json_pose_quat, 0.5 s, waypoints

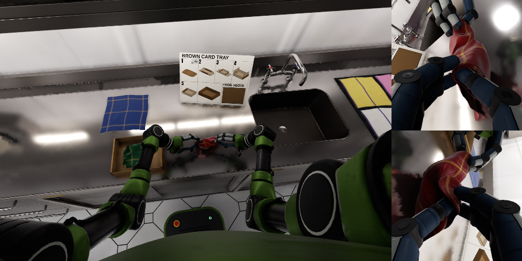R 474 -181 100, 35 89 -30, 25 22 94, 0, tips 0 -8 146, 12 5 148, -12 5 148. L 484 -78 98, 16 -95 -28, -68 10 -73, 0, tips 0 6 147, 12 -5 148, -12 -5 148. Base. Camera 98 -11 928, 48 -7 -88, -15 -99 0
{"right": {"position": [0.474, -0.181, 0.100], "rotation": [0.064, 0.210, 0.779, 0.587], "gripper": 0.000, "thumb": [0.000, -0.008, 0.146], "index": [0.012, 0.005, 0.148], "middle": [-0.012, 0.005, 0.148]}, "left": {"position": [0.484, -0.078, 0.098], "rotation": [0.161, 0.341, -0.725, 0.576], "gripper": 0.000, "thumb": [0.000, 0.006, 0.147], "index": [0.012, -0.005, 0.148], "middle": [-0.012, -0.005, 0.148]}, "base": [0.000, 0.000, 0.000]}

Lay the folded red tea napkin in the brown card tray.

{"right": {"position": [0.563, -0.182, 0.184], "rotation": [0.024, 0.345, 0.709, 0.615], "thumb": [0.000, 0.004, 0.141], "index": [0.012, -0.004, 0.143], "middle": [-0.012, -0.005, 0.143]}, "left": {"position": [0.574, -0.079, 0.180], "rotation": [0.241, 0.578, -0.515, 0.585], "thumb": [0.000, -0.006, 0.141], "index": [0.012, 0.005, 0.143], "middle": [-0.012, 0.006, 0.143]}}
